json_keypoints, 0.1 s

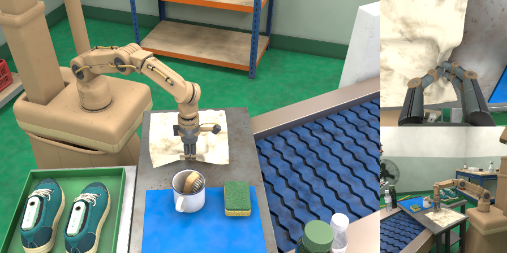R 461 -126 735, 1 -1 -100, 40 -92 2, 0, tips 0 -7 120, 10 4 121, -10 2 122. Camera 806 -909 1586, -30 69 -65, 93 37 -3
{"arm": {"points": [460.4, -124.4, 854.8, 457.5, -116.7, 734.6, 465.4, -135.1, 734.9], "thumb": [0.0, -6.9, 120.2], "index": [9.7, 3.7, 120.9], "middle": [-9.7, 2.1, 121.6]}}

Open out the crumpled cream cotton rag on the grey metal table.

{"arm": {"points": [457.1, -115.6, 860.9, 453.7, -107.8, 740.8, 461.6, -126.1, 741.0], "thumb": [0.0, 10.4, 110.2], "index": [9.7, -7.5, 115.3], "middle": [-9.7, -12.2, 114.4]}}
